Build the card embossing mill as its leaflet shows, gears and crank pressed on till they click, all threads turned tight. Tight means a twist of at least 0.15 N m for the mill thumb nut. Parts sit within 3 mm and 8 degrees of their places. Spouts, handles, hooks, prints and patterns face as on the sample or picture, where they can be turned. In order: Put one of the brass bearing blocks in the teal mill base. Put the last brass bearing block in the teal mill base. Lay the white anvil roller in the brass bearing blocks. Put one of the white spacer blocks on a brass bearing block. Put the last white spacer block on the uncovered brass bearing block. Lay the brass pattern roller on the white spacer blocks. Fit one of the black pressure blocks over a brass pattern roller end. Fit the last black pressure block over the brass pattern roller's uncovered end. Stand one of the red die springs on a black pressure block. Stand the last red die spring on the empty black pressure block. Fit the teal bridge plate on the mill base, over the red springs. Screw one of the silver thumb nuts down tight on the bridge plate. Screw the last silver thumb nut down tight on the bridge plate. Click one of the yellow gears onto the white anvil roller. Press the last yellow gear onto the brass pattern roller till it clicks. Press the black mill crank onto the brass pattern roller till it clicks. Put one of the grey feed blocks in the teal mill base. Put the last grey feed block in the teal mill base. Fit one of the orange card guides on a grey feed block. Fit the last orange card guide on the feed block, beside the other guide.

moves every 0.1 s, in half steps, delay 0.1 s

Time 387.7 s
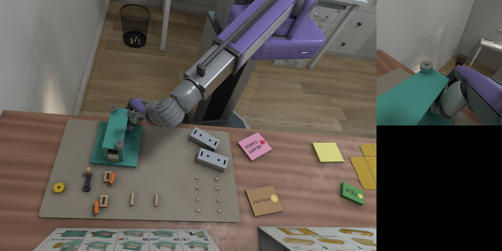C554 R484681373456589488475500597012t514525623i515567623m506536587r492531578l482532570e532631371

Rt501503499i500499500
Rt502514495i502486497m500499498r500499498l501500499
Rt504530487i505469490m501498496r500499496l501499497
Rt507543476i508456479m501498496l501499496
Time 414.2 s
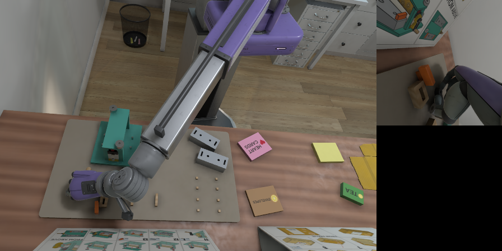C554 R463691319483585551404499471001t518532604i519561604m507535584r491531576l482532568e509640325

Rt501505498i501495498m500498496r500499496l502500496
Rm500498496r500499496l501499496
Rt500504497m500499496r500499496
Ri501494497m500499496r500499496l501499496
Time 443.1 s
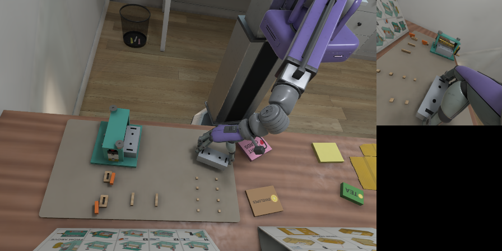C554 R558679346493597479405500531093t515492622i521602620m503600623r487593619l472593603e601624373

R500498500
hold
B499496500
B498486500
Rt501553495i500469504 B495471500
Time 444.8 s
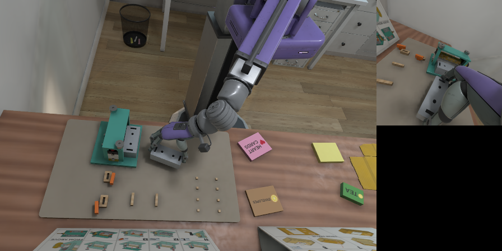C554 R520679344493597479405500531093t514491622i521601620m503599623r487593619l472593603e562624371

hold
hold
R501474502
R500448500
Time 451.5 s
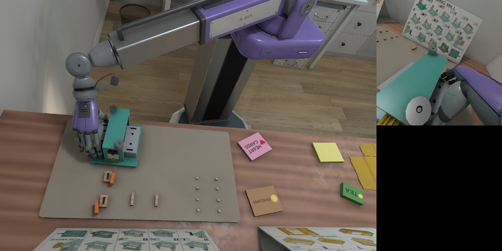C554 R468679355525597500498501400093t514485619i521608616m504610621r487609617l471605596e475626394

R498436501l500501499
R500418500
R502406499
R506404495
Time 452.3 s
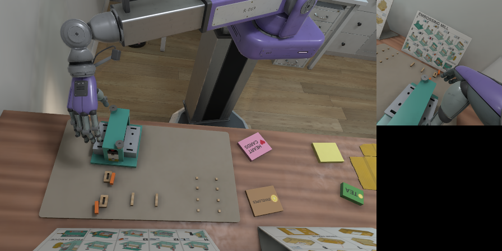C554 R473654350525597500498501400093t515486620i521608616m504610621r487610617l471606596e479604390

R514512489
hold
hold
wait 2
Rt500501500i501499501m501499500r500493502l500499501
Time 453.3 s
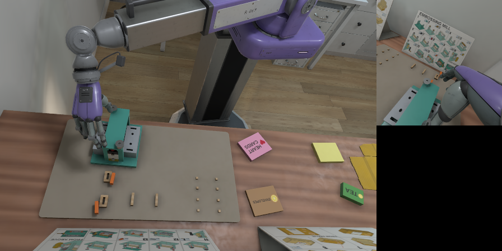C554 R474655349525597500498501400093t514489621i523605619m506606622r488554611l474563603e481605389

Rl508469469
hold
Rr500499495
Rr500500498 B499496500
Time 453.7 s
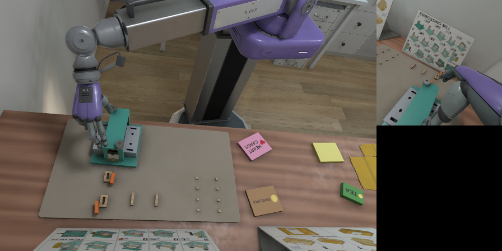C554 R474655349525597500498501400093t515490622i524603619m506605623r492531580l481532572e481605389

Rr500500498l501500499 B498485500
B496470500
B494459500
B493458500
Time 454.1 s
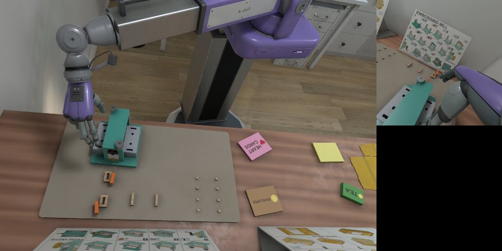C554 R467655348525597500498501400093t515490622i524603619m506605623r492532579l482532571e475605388

B494466500
B497480500
hold
hold
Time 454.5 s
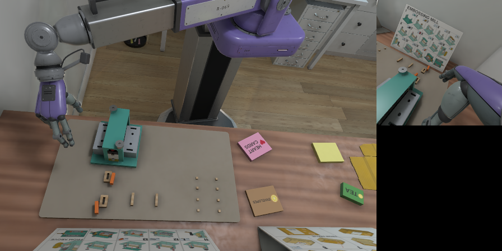C554 R454655347525597500498501400093t515490622i524603619m506605623r492532578l482532571e461605387

hold
hold
hold
hold
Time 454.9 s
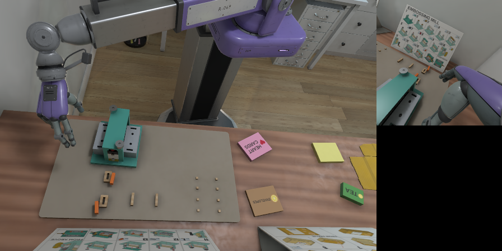C554 R454655347525597500498501400093t515490622i524603619m506605623r492532578l482532571e461605387

hold
R507502497499494503500t500503500i500498501m500498500
R512506492499488507500t500506500i500495502m500495500
R515508486501480511500t500509500i500492502m500491500
R521510483500476513500t500511500i500491502m500489500
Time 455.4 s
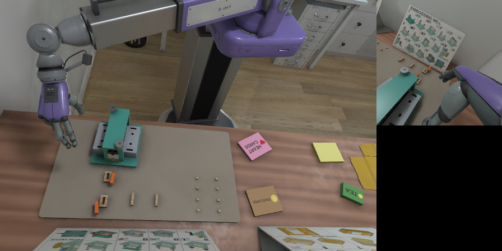C554 R455656346522598501503500400092t515494622i524600620m506602623r492532578l482532571e462606385

R525514479498470514500t500511500i500490502m500489500
R529518477499466516500t500512500i500493502m500489500
R531520476499464516500t500511500i500492501m500489500
R531520476499462516500t500509500i500491501m500488500
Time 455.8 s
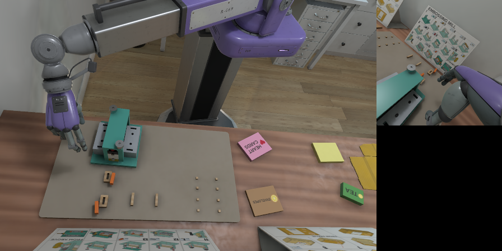C554 R460660342511599504525502403067t515507622i524590623m506588623r492532578l482532571e466608378

R531518476498460514500t500506500i500489500m500488500
R529518477497460512500t500505500i500489500m500488500
R529518477498460510500t500505500i500491500m500489500
R529520477499460507500t500506500i500491500m500494500
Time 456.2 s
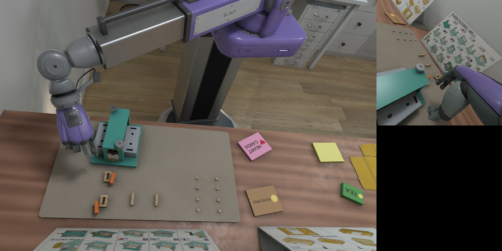C554 R465664337499600504551504414045t515516622i524577623m506574623r492532578l482532571e469611370

R528518475501460506500t500507500m500494500
R526518476500458504500t500507500i500493500
R524516477500458500500t500507500
R524516480501460497500t500504500
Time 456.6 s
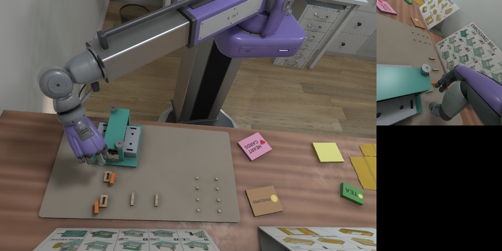C554 R471668332494600503574506433029t515523622i524569623m506567623r492532578l482532571e470614361

R524516480503460496500t500505500
R524516480503460496500t500503499i499497499m500498499l500500499
R522516481504460494500t500503500i500499500m500500499
R522516481504458494500t500501500
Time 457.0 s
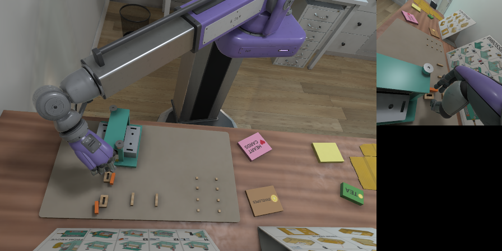C554 R475672328496600503590505457022t515528622i524565623m506565623r492532578l482532571e469618350

R520514481504460494500i500501500m500501500l501500500
R520514481504462494500i500501500
R519518484502468495500
R514522489503476496500
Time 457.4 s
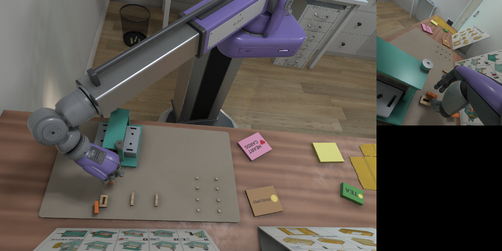C554 R479676324499600505599502485022t515529622i524566623m506566622r492532578l482532570e470622338

R508522494501486497500
R504520498
hold
R501502502
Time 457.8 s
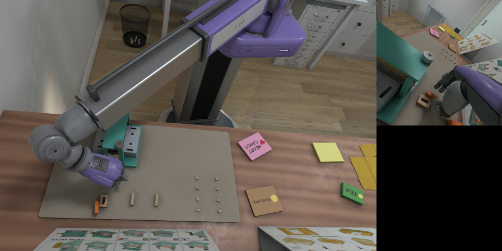C554 R481680322500600505600500494023t515529622i524566623m506566622r492532578l482532570e470626336

hold
hold
hold
R500514500
R498526501
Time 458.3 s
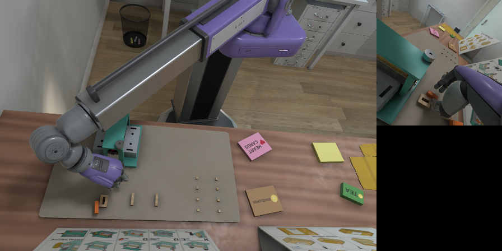C554 R481681322500600505600500493023t515529622i524566623m506566622r492532578l482532570e470627336

R498520501
hold
R503498501
hold
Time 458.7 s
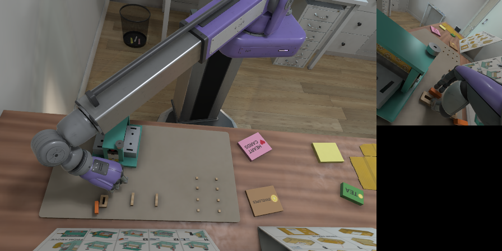C554 R480684322500600505600500493023t515529622i524566623m506566622r492532578l482532570e469629336

Rt500502500i500498500
Rt500505500i500494500m500496501
Rt500505500
Rt500505500i500495499m500496500
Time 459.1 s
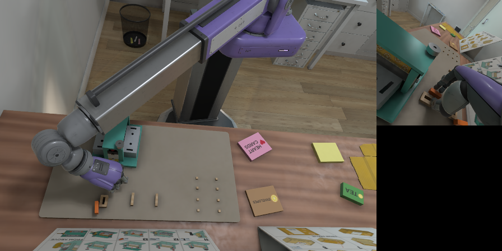C554 R481684322500600505600500493015t515532622i524562623m506564623r492532578l482532570e470629336

Rt500505500i500496499m500494500
Ri500496499m500494500
Rt500504500i500499500m500495500
Rt499500500m500499500
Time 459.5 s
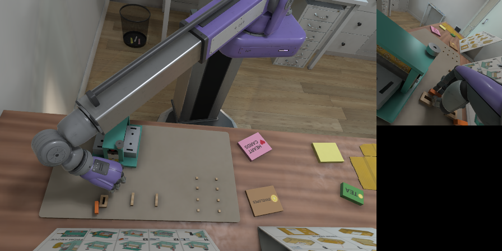C554 R481684322500600505600500493007t515536622i524558622m506559624r492532578l482532570e470629336

Rt501509496i499501500m500495497r500499499l500500499
Rt502518492i498495499m499491495r500499496l501500497
Rt503525488i498491497m499486493l502499496
Rt502521490i498489497r500499496
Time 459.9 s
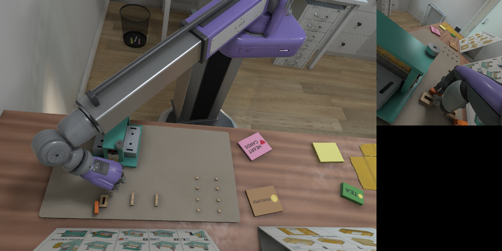C554 R481684322500600505600500493004t516540621i523560622m506558623r492531575l482532568e470629336

Rt502521490i499487496m499486494r500499496l502499496
Rr500499496l501499496
Rt501521490i499488496r500499496
R501494502i498489497r500499496l501499496
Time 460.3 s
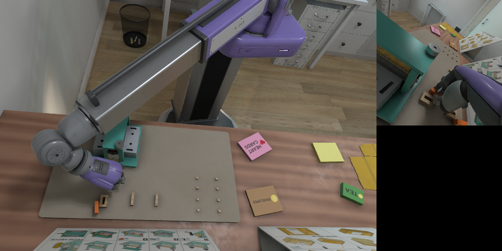C554 R481684322500600505600500493004t516539621i524559622m505557623r492530572l483530563e470629336

R501474502500504500500
R502452504500512500500r500499496l501500497
R505440511500530500500r500499496
R506436517502548499500
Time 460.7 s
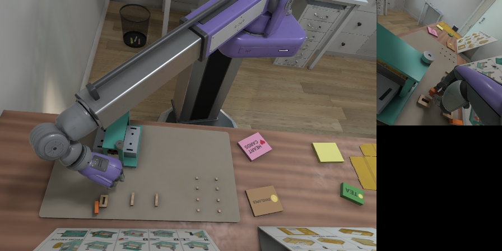C554 R481677323501600505599500483004t516539621i523559622m505557623r492528568l484530559e470622339

R508436521502560499500r500500496l500501499
R509440522502564499500
R509440522501566497500
R509444522501566497500
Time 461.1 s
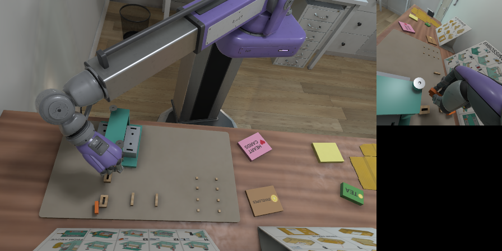C554 R482664327504600506581500442004t516539621i523559622m505557623r492528565l483530557e474611354

R507448523501564497500t501521490r499500497l500501500
R509450522501564497500
R509452522501564497500
R509456522501566497500
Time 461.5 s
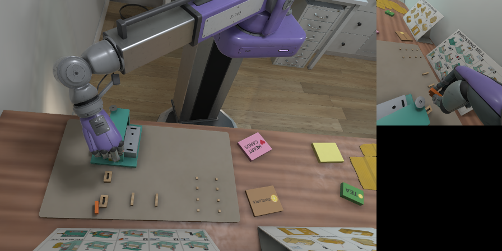C554 R484655331508600504552499414004t515539621i523558622m505557623r492528564l483531557e480605366

R509460522501566497500
R509462522499564498500
R509464522499564498500
R509468522499564498500
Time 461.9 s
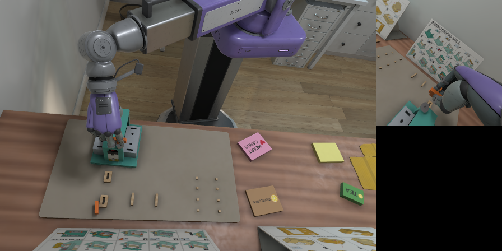C554 R485646336511599500507499400004t515539621i523558622m505557623r492528564l483531557e491597378

R508472521499564498500
R508474521499566498500
R508478521497566499500
R508480521497566499500
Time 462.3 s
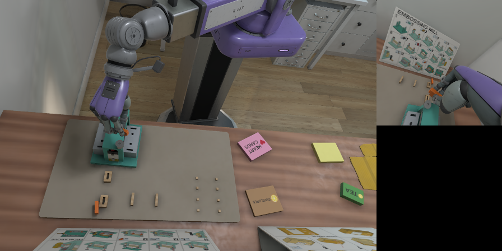C554 R487640340511599492455498411004t515539621i523558622m505557623r492528564l483531557e509592387

R505484515497564499500
R501486511499564498500
R496490506497566499500t500521490
R495494503497566499500
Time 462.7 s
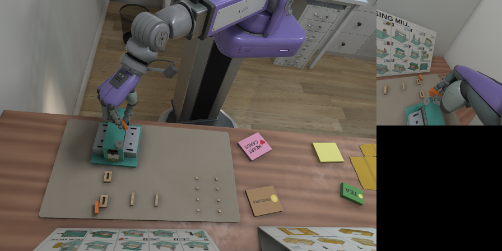C554 R486637343508599486420497440004t515539621i523558622m505557623r492528564l483531557e520590387

R495496504497564499500
R498498505498564501500
R503502512498566501500
R509506518498566501500
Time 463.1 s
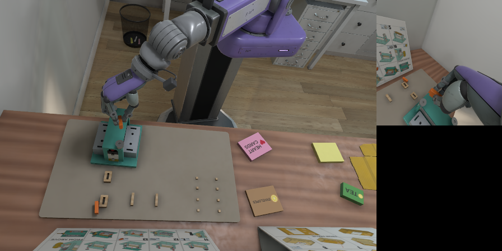C554 R486637344500598481402497483004t514539621i523558622m505557623r492528564l483531557e528590382

R514510524498566501500
R518512529500566500500
R520516532500566500500
R521518534500566500500
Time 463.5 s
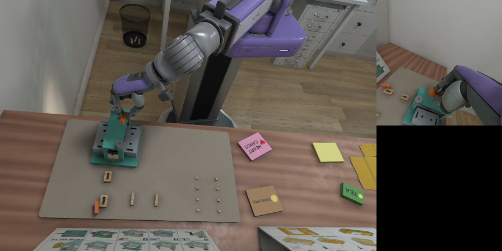C554 R488639349492598481403496523004t514539621i523558622m505557623r492528564l483531557e533592377

R521522534498566501500
R521524534498568501500
R518528533501568502500
R515530531503566501500
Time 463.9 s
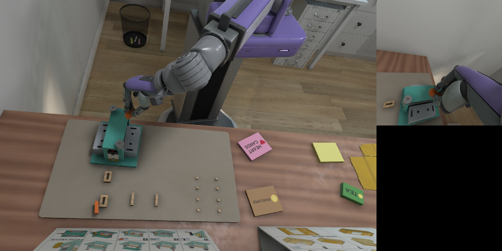C554 R492644357481597485428496570004t514539621i523558622m505557623r492528564l483531557e537597369

R513534527500566500500
R512538525500566500500
R511542523501566502500
R510552520503564501500
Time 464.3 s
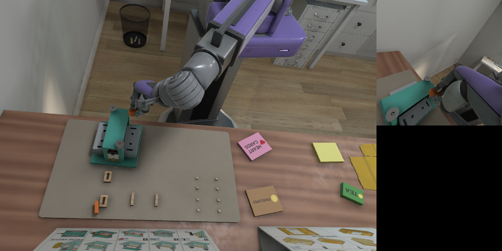C554 R494651362474596495467496594004t514539621i523558622m505557623r492528564l483531557e532603362

R507572514502550499500
R503588510501534497500
R496578506t500520491i498489497m501486493
R492556502
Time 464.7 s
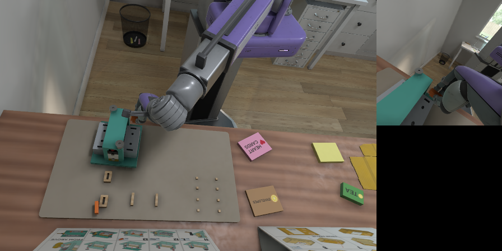C554 R495666365473596502493496600004t514539621i523558622m505557623r492528564l483531557e527613358

R494528501
R498510501500500500500t501522490i498492497m497488493
hold
hold
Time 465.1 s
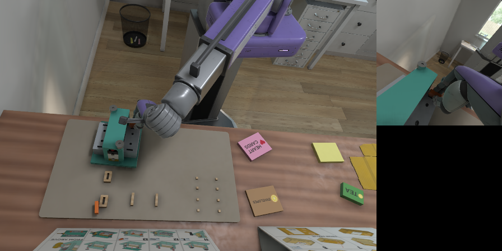C554 R494671365474596502493496600004t513538622i522556621m507557623r492528564l483531557e526620357

R500498500499502498500
R500498500497506499500t503522490m499486493
R499500503495510498500
R499500503495512498500
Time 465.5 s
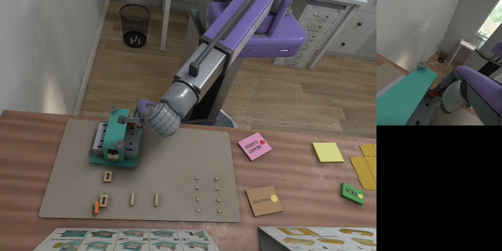C554 R494671365474597502497497600004t513538622i522556621m508557623r492528564l483531557e524619357

R499500503494514496500
R498500501494514496500
R499502503492514497500
R499502503495512498500
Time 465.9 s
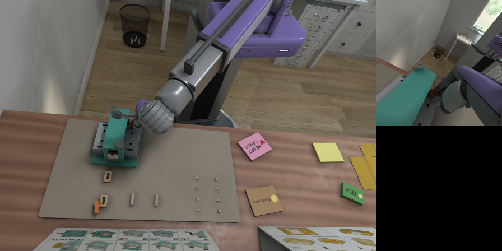C554 R494672365477597500507502600004t514538622i522556621m508557623r492528564l483531557e521618358

R501504502495510498500
R502506499496506497500t504522490i500493498
R503506501499502494500
R498504501500500491500
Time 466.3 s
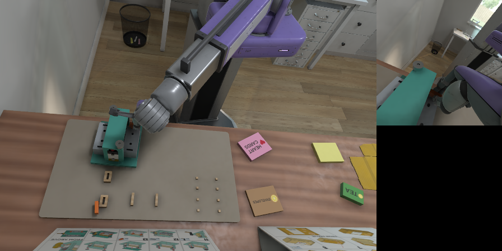C554 R494673365478598498512504599004t514538622i523556621m508557623r492528564l483531557e519618358

R496502502500500487500
R496502502499500485500
R496502500499500485500
R496502500500500487500
